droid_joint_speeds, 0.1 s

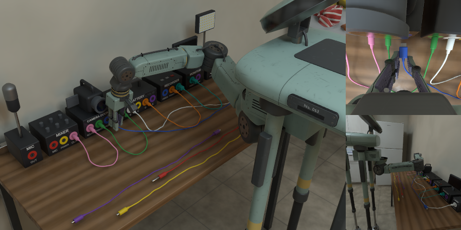R joints 28 101 -83 107 91 -90 76, 701 220 60, 22 2 -98, 8 -100 0, 19. Torso joints 575. Base. Camera -337 893 905, 61 -57 -55, -68 -74 0

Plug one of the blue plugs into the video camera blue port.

[-0.03, 0.00, -0.02, -0.04, 0.01, -0.03, 0.05, 1.00, 0.000, 0.000, 0.000, 0.00]
